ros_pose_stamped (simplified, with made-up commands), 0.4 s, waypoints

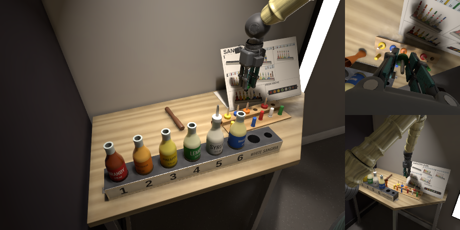R 692 -390 178, 0 0 -100, -26 -96 0, 28. Camera 208 276 623, 68 -40 -61, -55 -84 -6
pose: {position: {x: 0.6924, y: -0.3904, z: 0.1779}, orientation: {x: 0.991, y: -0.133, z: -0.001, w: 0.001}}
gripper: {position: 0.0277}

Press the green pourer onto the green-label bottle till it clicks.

pose: {position: {x: 0.6998, y: -0.2950, z: 0.1938}, orientation: {x: 0.990, y: -0.138, z: 0.002, w: -0.004}}
gripper: {position: 0.0000}
